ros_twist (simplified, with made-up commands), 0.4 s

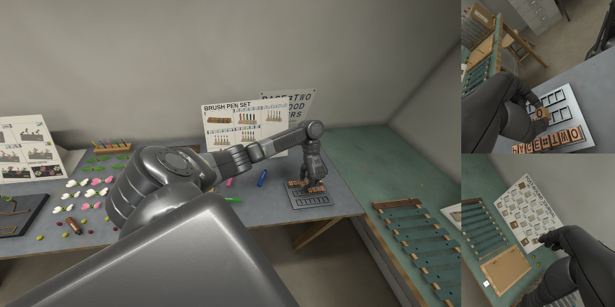R 444 -413 479, 0 0 -100, 100 0 0, 96, tips 15 -12 123, 21 106 124, 4 106 125, -13 107 122, -28 104 102. L 483 194 89, 0 0 -100, 30 95 0, 5, tips 15 -34 124, 16 -62 125, 7 -45 63, -10 -42 56, -22 -42 51. Base. Head 57 48. Camera 36 64 671, 36 55 -75, 83 -55 0

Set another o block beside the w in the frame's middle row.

right_twist: {linear: {x: 0.000, y: 0.000, z: 0.000}, angular: {x: 0.00, y: 0.01, z: 0.00}}
right_gripper: {position: 0.096}
right_thumb: {thumb_x: 0.000, thumb_y: 0.000, thumb_z: 0.000}
right_index: {index_x: 0.000, index_y: 0.000, index_z: 0.000}
right_middle: {middle_x: 0.000, middle_y: 0.000, middle_z: 0.000}
right_ring: {ring_x: 0.000, ring_y: 0.000, ring_z: 0.000}
right_little: {little_x: 0.000, little_y: 0.000, little_z: 0.000}
left_twist: {linear: {x: 0.019, y: -0.025, z: -0.054}, angular: {x: -0.01, y: 0.00, z: -0.27}}
left_gripper: {position: 0.000}
left_thumb: {thumb_x: 0.004, thumb_y: -0.001, thumb_z: 0.000}
left_index: {index_x: 0.000, index_y: 0.000, index_z: 0.000}
left_middle: {middle_x: 0.000, middle_y: 0.000, middle_z: 0.000}
left_ring: {ring_x: 0.000, ring_y: 0.000, ring_z: 0.000}
left_little: {little_x: 0.000, little_y: 0.000, little_z: 0.000}
cmd_vel: {linear: {x: 0.000, y: 0.000}, angular: {z: 0.000}}
head: {pan: 0.00, tilt: 0.00}
